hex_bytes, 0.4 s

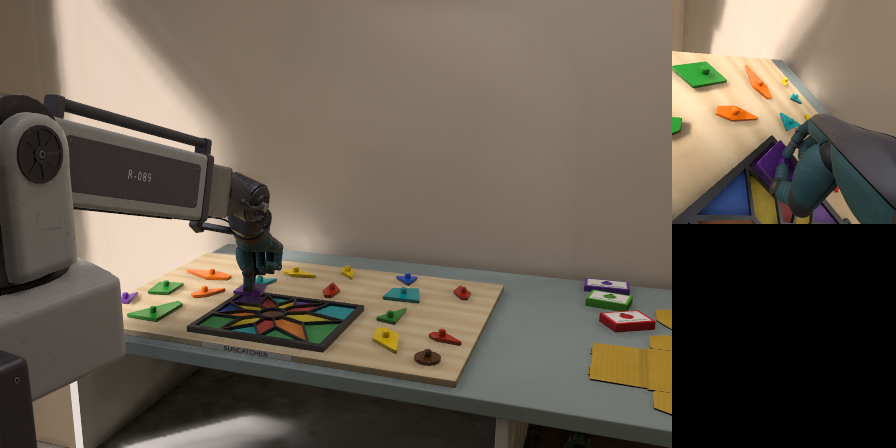R -157 451 1306, 0 100 0, 10 0 99, 0, tips 17 35 104, 19 58 104, 7 33 76, -8 29 69, -17 31 61. Base. Camera 489, 0 24 97, 100 0 0

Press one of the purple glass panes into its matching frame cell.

82681584E81A81A7E3FF1800800800800800800800800800800800800800800800800800800
